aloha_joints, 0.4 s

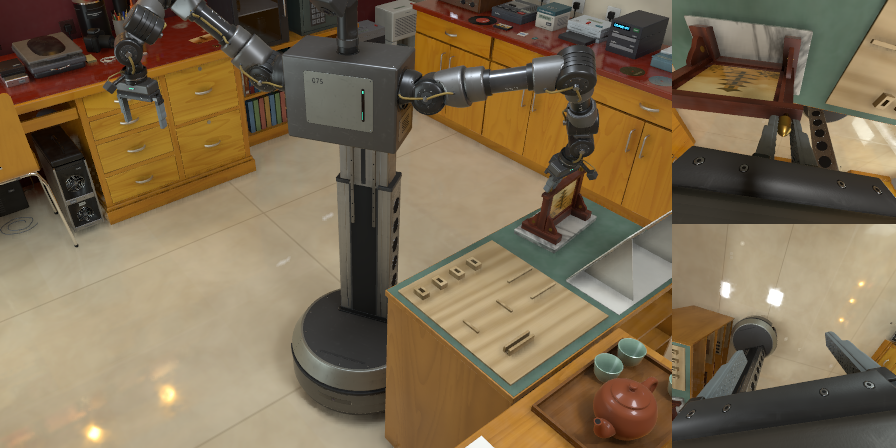R joints -15 137 18 107 -70 42 129, 421 -474 542, 0 0 -100, 0 -100 0, 110. L joints 8 110 -129 102 14 24 -45, -144 615 215, -19 -29 -94, 85 -53 0, 18. Torso joints 854. Base. Camera 1674 660 1332, -74 -33 -59, -38 92 -3
[0.147, 1.912, -2.255, 1.778, 0.249, 0.414, -0.789, 0.16, -0.257, 2.395, 0.311, 1.871, -1.230, 0.729, 2.247, 1.00, 0.854, 0.000, 0.000, 0.000]

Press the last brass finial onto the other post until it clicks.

[0.172, 1.871, -2.283, 1.755, 0.274, 0.397, -0.772, 0.00, -0.254, 2.397, 0.313, 1.874, -1.231, 0.731, 2.249, 1.00, 0.853, 0.000, 0.000, -0.001]
